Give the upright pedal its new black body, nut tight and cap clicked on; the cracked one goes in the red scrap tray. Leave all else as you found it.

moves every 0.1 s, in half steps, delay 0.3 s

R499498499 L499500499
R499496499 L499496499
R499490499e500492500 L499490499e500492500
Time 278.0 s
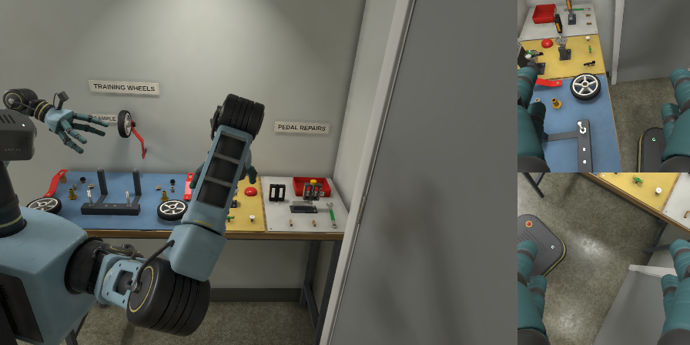C528 R490593417483586548585488551112t519434631i519566631m481566631r481434631e478595337 L382601493589545494492502400112t519566631i519434631m481434631r481566631e299642475

R497482497e500482500 L497482497e500482500
R497470497e500472500 L497470497e500472500
R497460497e500460500 L497460497e500462500
R499450499e500450500 L499450499e500450500
R499440499e500442503 L499440499e501442501
R499432499e500438506 L499432499e503436503
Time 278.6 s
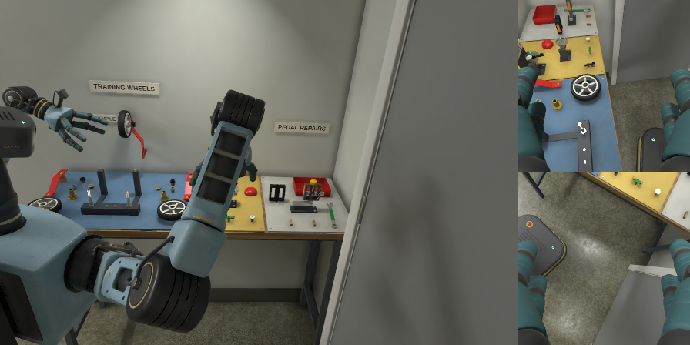C528 R490590417483586548585488551112t519434631i519566631m481566631r481434631e478592337 L382598493589545494492502400112t519566631i519434631m481434631r481566631e299638475

R499436499e500440503 L499436499e503438503
R497436497e500440503 L500436497e501440501
R497440497e500442500 L500440497e500442500
R498440496e500442500 L498440496e500442500
R500442497e500442500 L497440497e500442500
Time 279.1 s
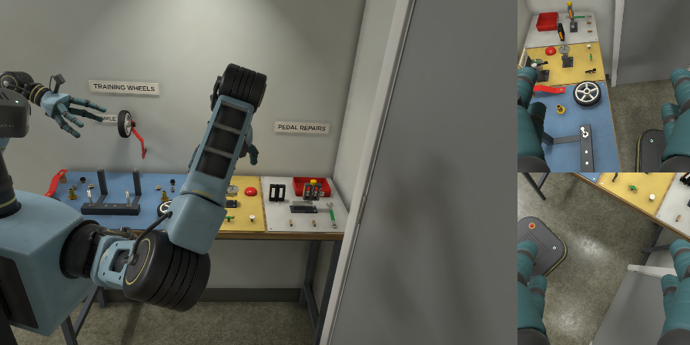C528 R490578417483586548585488551112t519434631i519566631m481566631r481434631e478580337 L382587493589545494492502400112t519566631i519434631m481434631r481566631e300626475

R499444499e500444500 L497444497e500444500
R499446499e500446500 L499446499e500446500
R499446499e500446500 L499448499e500448500
R497442497e501444501 L499444499e500446500
R497442497e500444500 L499442499e500444500
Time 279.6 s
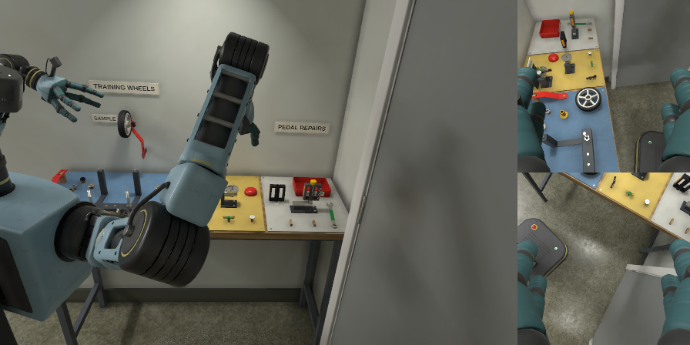C528 R490566417483586548585488551112t519434631i519566631m481566631r481434631e478569337 L382575493589545494492502400112t519566631i519434631m481434631r481566631e300615475

R497444497e500444500 L497442497e500444500
R499446499e500446500 L497444497e500446500
R499446499e500446500 L497446497e500448500
R499446499e500446500 L499446499e500448500
R497446497e501446499 L500446497e500448500
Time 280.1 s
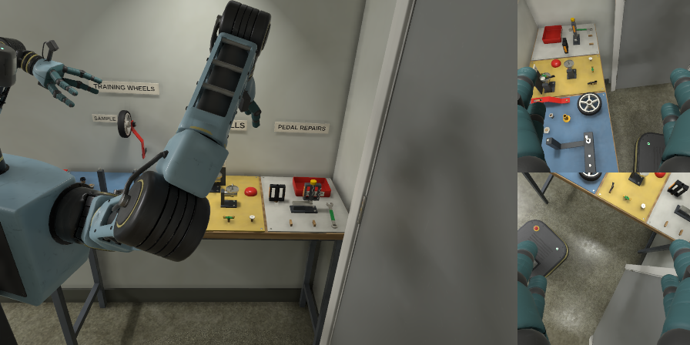C528 R490556417483586548585488551112t519434631i519566631m481566631r481434631e478558337 L382564493589545494492502400112t519566631i519434631m481434631r481566631e300604475

R497440497e501442501 L500440497e500442500
R498440496e500442500 L498442496e500442500
R500440497e501442501 L497442497e500442500
R499442499e500442500 L497444497e500444500
R499440499e500442500 L499440499e500442500
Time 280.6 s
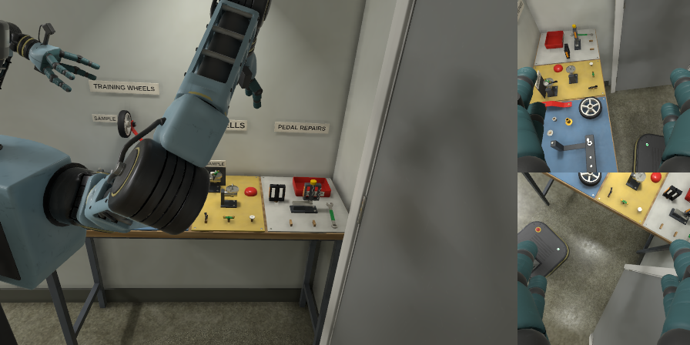C528 R490545417483586548585488551112t519434631i519566631m481566631r481434631e478547337 L382554493589545494492502400112t519566631i519434631m481434631r481566631e300593475

R497442497e500442500 L499442499e500442500
R497442497e500444500 L499442499e500442500
R497444497e500444500 L497444497e500446500
R497444497e500444500 L497444497e500446500
R497442497e500444500 L497442497e500444500
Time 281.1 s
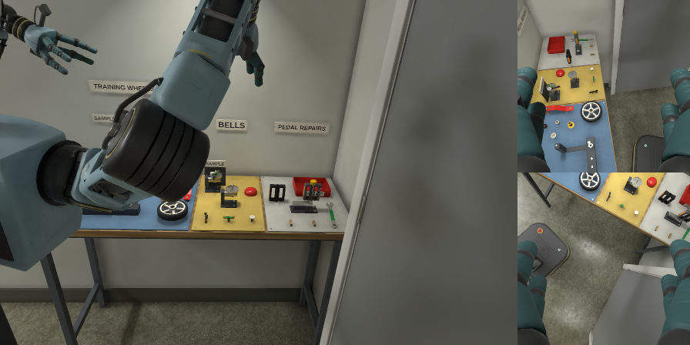C528 R490533417483586548585488551112t519434631i519566631m481566631r481434631e478536337 L382542493589545494492502400112t519566631i519434631m481434631r481566631e300582475

R499444499e500444500 L497444497e500444500
R499450499e501448499 L497450497e499448499
R499460499e501454496 L499458499e496456496
R497470497e501466496 L499470499e497468497
R497480497e500478497 L499480499
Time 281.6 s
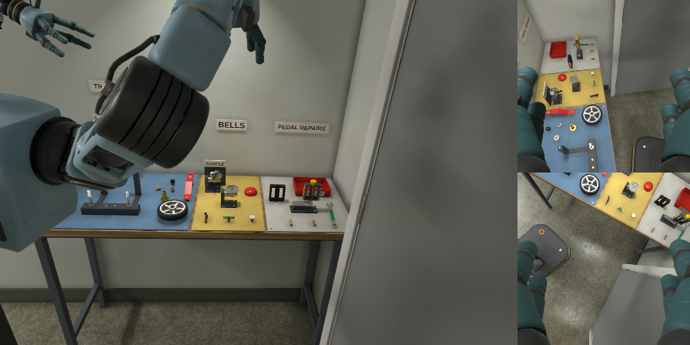C528 R490523417483586548585488551112t519434631i519566631m481566631r481434631e478525337 L382531493589545494492502400112t519566631i519434631m481434631r481566631e300571475

L497490497
hold
hold
R493498478 L489520501493492507500t500498500i500503500m500503500r500497500
R488498457 L478542504488486516500t500488500i500512500m500512500r500488500
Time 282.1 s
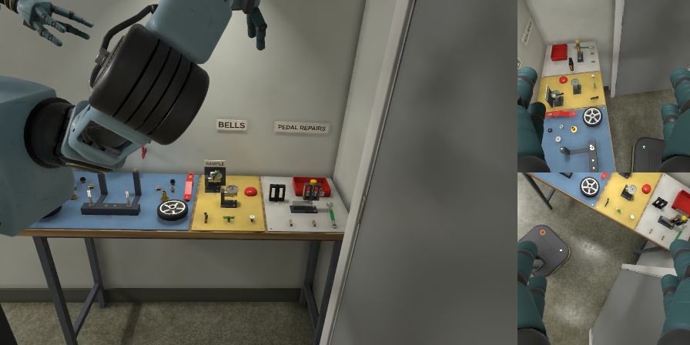C528 R490518417483586548585488551112t519434631i519566631m481566631r481434631e478521337 L382527493589545494492502400112t519566631i519434631m481434631r481566631e299567475

R482498436 L466566505481476524500t500488500i500512500m500512500r500488500
R477498423e500544470 L461578505479472529500t500489500i500511500m500511500r500489500
R476498419 L456586507478468531500t500489500i500511500m500511500r500489500
R476498419 L457590509476466532500t500489500i500511500m500511500r500489500
R479500419 L457592509478462531500t500489500i500511500m500511500r500489500
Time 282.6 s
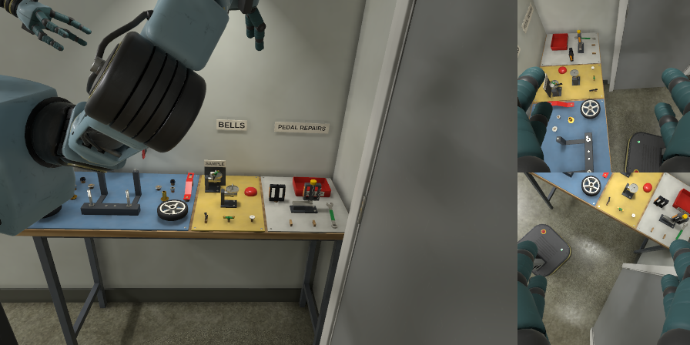C528 R489518411483586549585488551112t519434631i519566631m481566631r481434631e476525333 L379534494586551498500496400094t519555631i519444631m481444631r481556631e294569472

R477500420e474530469 L457592509480460531500t500489500i500511500m500511500r500489500
R476498422e454516464 L457592509482460529500t500489500i500511500m500511500r500489500
R478498429e434500462 L455590508483460528500t500489500i500511500m500511500r500489500
R484498448e442492472 L455590508484458526500t500488500i500512500m500512500r500488500
L455590508486456525500t500495500i500511500m500511500r500489500
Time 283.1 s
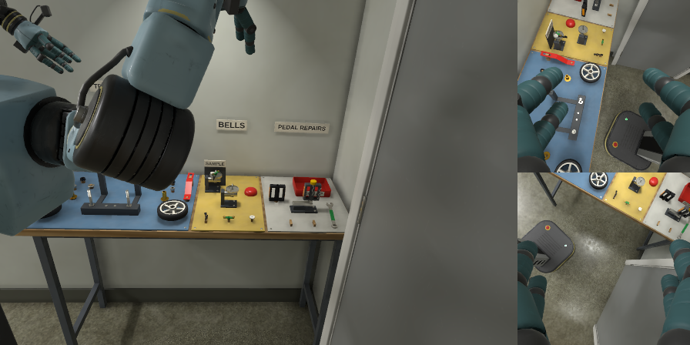C528 R485518396483586549585488550112t519434631i519566631m481566631r481434631e473532326 L371552496572568508527483405063t519538631i519460631m481460631r481540631e285570466

R495498488 L458592511489454525500t500495500i500506500m500506500r500494500
L460592512490454523500t500495499i500506499m500506499r500494499
L461594511491454522500t500484495i500521493m500521493r500479493
L459592509494454522500t500499500i500502500m500502500r500498500
L458592508495452520500t500504501i500497501m500497501r500503501
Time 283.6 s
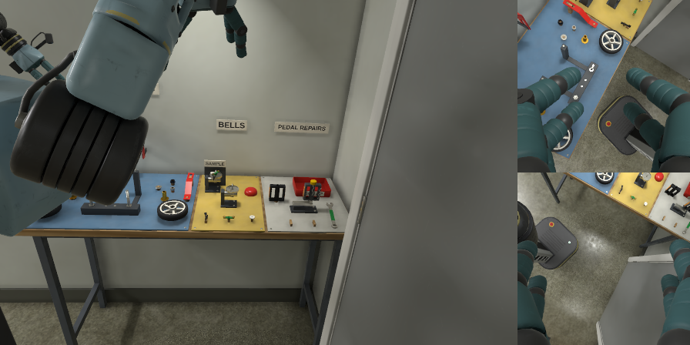C528 R482518388483586548585488551112t519434631i519566631m481566631r481434631e466531323 L362570499556581520556481419037t519526631i519473632m481473632r481527632e277571458

L456590507497450519500
L458592508501450517500
L459592509502450515500
L459592509505450515500
L459592509506450514500
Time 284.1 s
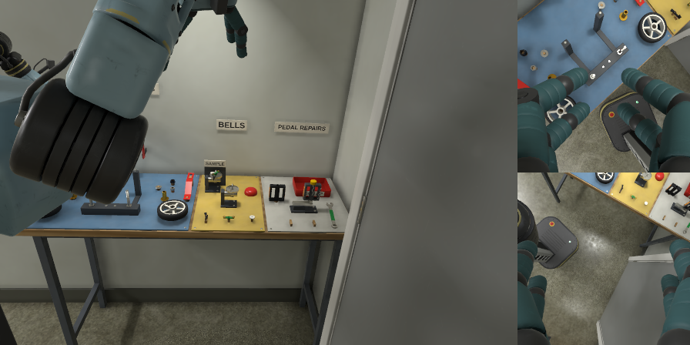C528 R482518388483586548585488551112t519434631i519566631m481566631r481434631e466531323 L354589501536588531581488442031t519524631i519477631m481477631r481523631e271571452

L461588508508454512500
L465578506508460510500
L475554504506472505500
L485528502504484504500
L494510500
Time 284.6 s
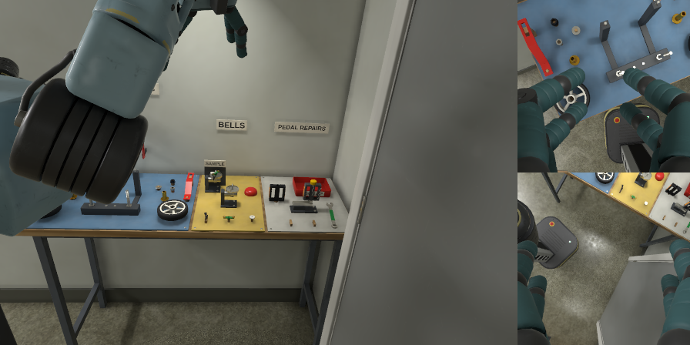C528 R482518388483586548585488551112t519434631i519566631m481566631r481434631e466531323 L346607504515589543596497472033t519525631i519476631m481476631r481524631e269573448

hold
hold
hold
B501500499
R499500499 B506496491
